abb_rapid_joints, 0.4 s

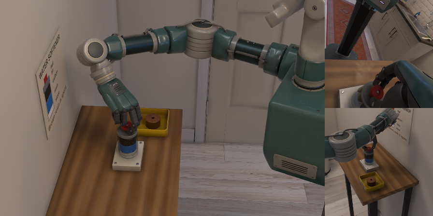R joints 94 3 -86 57 127 -106 -102, 519 99 126, -1 -1 -100, -96 28 1, 22, tips 15 29 123, 24 65 125, 6 66 125, -10 40 64, -21 39 57. Torso joints 634. Base. Camera -75 1007 985, 38 -71 -60, -88 -47 0
MoveAbsJ [94.0,2.7,-86.2,57.1,126.6,-106.0,-102.5], vmax, fine, tool0;
g_MoveTo 22.0;
Set_thumb [15.4,28.8,123.1];
Set_index [24.4,65.1,124.6];
Set_middle [5.9,66.4,124.5];
Set_ring [-10.1,40.1,63.6];
Set_little [-20.9,39.4,57.5];
Set_torso [633.8];
Set_base [0.0,0.0,0.0];

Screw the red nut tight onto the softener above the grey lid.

MoveAbsJ [94.5,17.4,-87.1,78.0,124.9,-76.9,-63.3], vmax, fine, tool0;
g_MoveTo 7.0;
Set_thumb [17.4,53.1,115.4];
Set_index [21.9,54.9,121.4];
Set_middle [6.0,54.4,120.5];
Set_ring [-10.0,40.0,59.0];
Set_little [-20.9,39.4,54.7];
